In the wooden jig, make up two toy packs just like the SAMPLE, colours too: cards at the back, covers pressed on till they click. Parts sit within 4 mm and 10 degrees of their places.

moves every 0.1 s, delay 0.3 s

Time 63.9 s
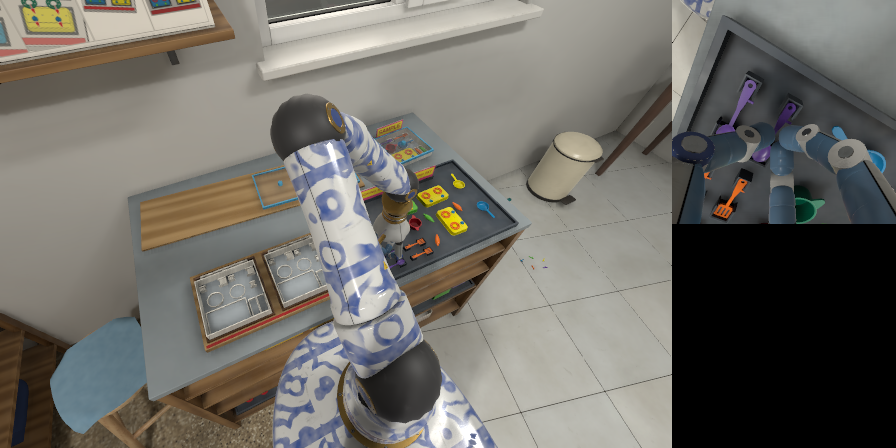C552 R532688366501600498458503591004t500484645i506501647m494502646e487566334

Rt500503500i501502499m499502499
R499500501t500497500i508507499m492506499
R498501502t500490500i513509499m487508499
Rt500490501i513508500m488507500
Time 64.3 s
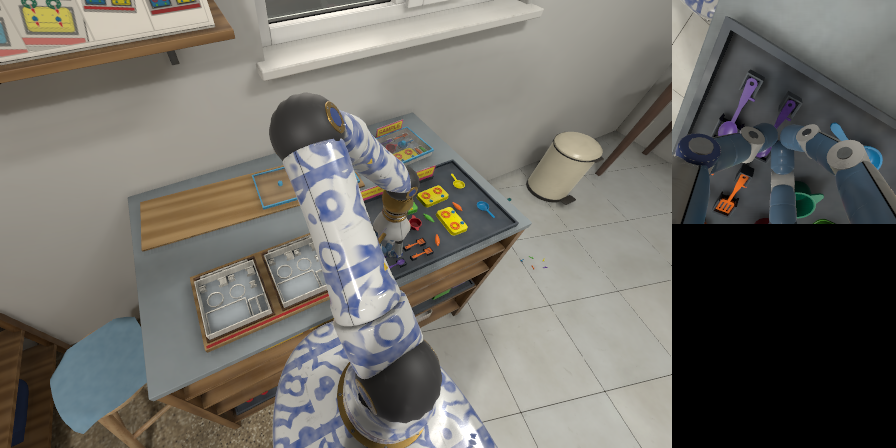C552 R532687366501600498458503591003t500486646i506502648m493503648e487566333

R500500501t500494500m492505500
hold
Rt500499500
R500500500
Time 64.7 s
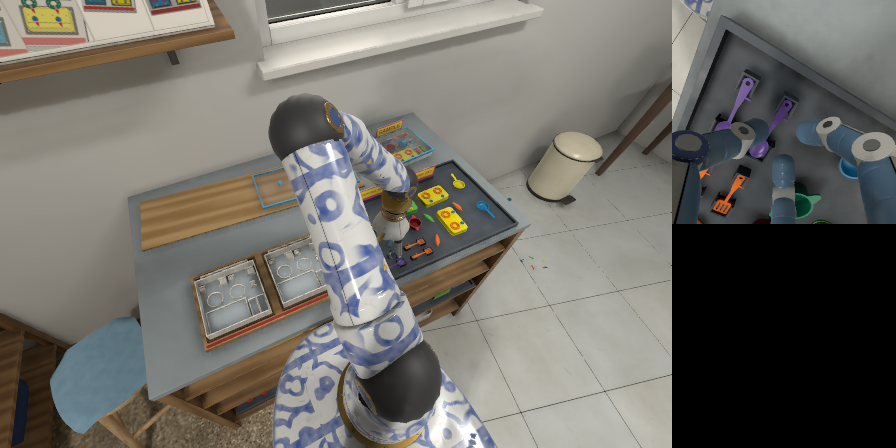C552 R532687367501600498458503591024t500478647i517510647m483509646e487566333

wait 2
R500503500
R500508500
R500510500
R500509500
R500505500
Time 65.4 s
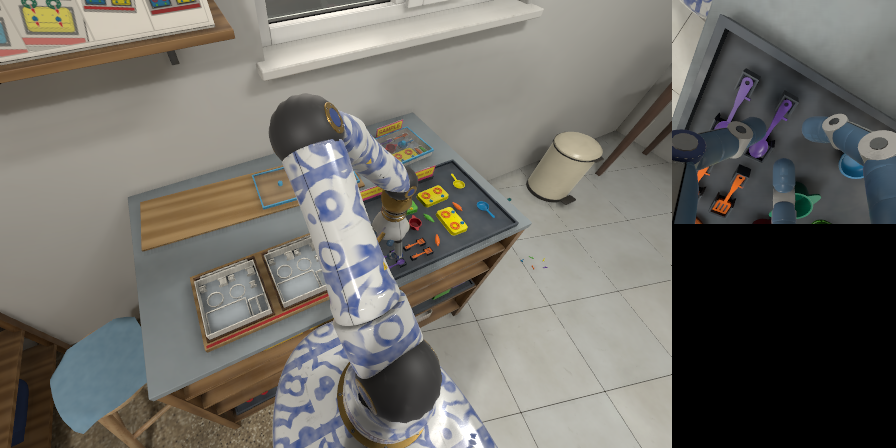C552 R531687367501600498458503591032t500476647i521512647m479512646e487566334

hold
R500500500
Rt500504500i496498500m503498500
Rt500505500i495497500m504498500
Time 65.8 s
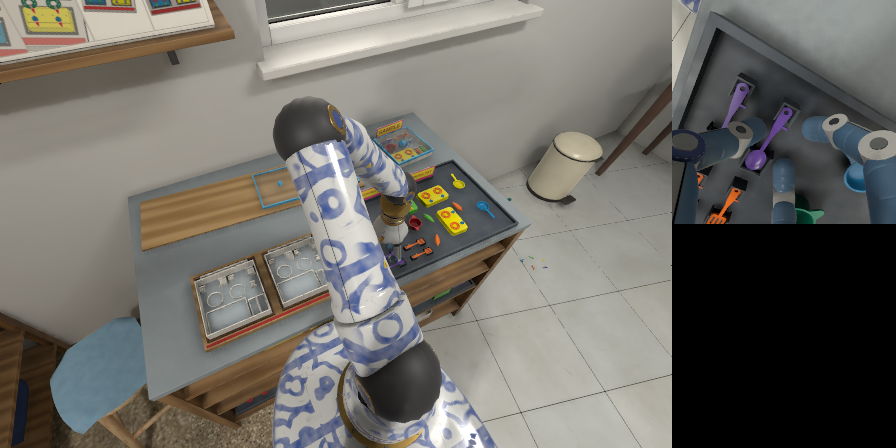C552 R532691367501600497458503591032t500476647i521512647m479512646e488568336

Rt500505500i495497500m504498500
Rt500505500i495497500m504498500
Rt500500499i495497500m504498500
Rt500499499i495497499m504497500
Ri495497500m504497500
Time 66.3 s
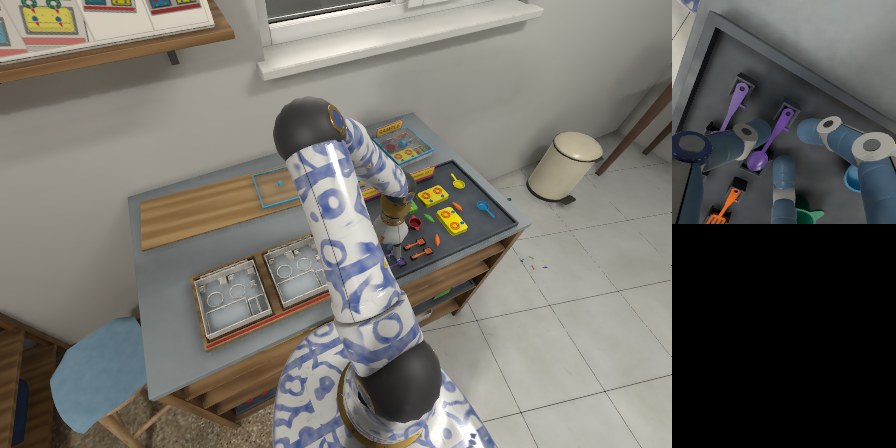C552 R532691367501600498458503591024t500480647i517510647m483510647e488568336

Ri495497500m504497500
Ri495497500m505498500
Ri495497500m505498500
Ri495497500m505497500
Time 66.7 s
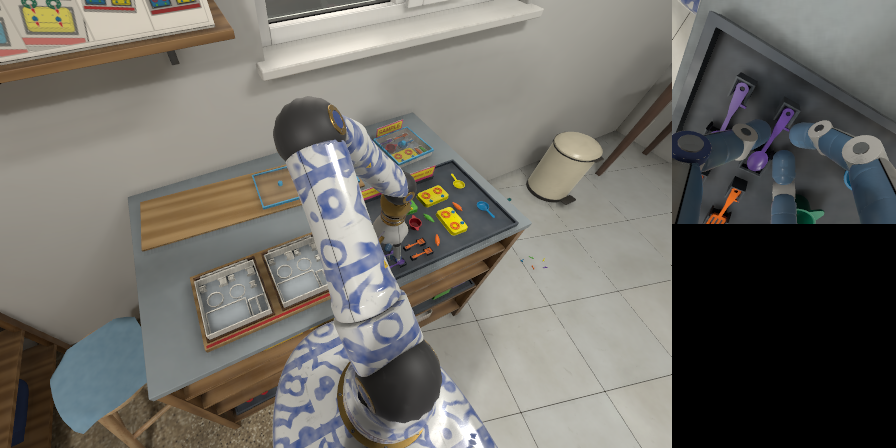C552 R532691367501600498458503591016t500480646i511506647m487507647e488568336

Rm505497500
Rt500501500i497498498m502499499
Rt500502500i496499498m503499498
Ri496499498
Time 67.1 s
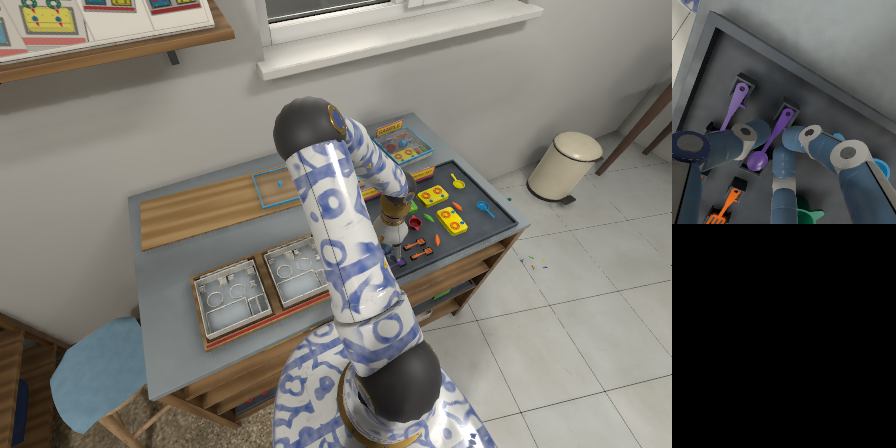C552 R532691367501600498458503591009t500480646i506504647m492505647e488568336

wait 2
R500500499
hold
R501500499
R501500498
R501500498
